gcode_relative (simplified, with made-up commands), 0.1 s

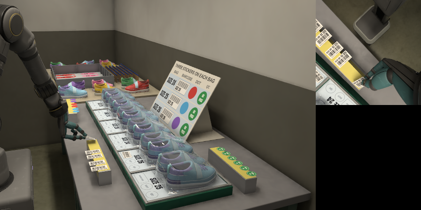R 351 272 48, 87 -2 -50, -50 0 -87, 0, tips 13 33 104, 14 42 105, 5 37 57. Base. Camera 217 -812 505, 35 89 -30, 93 -36 1

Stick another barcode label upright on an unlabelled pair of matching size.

G91 G1 X0.9 Y0.5 Z0.1
